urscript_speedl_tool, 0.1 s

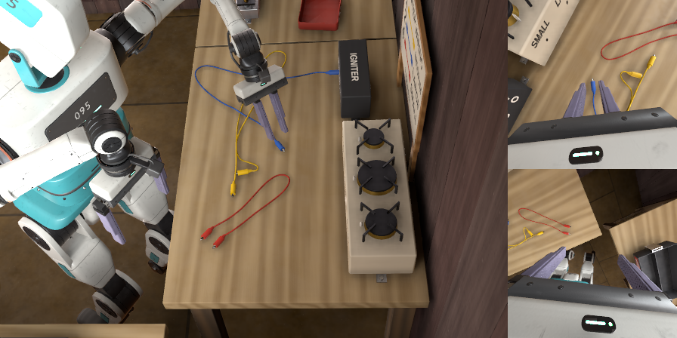R -336 1112 721, 0 100 0, -57 0 -82, 128. L -71 1367 1119, 23 91 -36, -85 0 -53, 32. Base. Camera 1430, -8 80 59, 100 10 0

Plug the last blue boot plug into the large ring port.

speedl(in_tool([0.000, 0.000, 0.000, 0.00, 0.00, 0.00]), a=5) # right
rq_move(0) # right
speedl(in_tool([-0.019, 0.001, 0.041, 0.00, 0.00, 0.00]), a=5) # left
rq_move(192) # left
set_base([0.000, 0.000, 0.00])
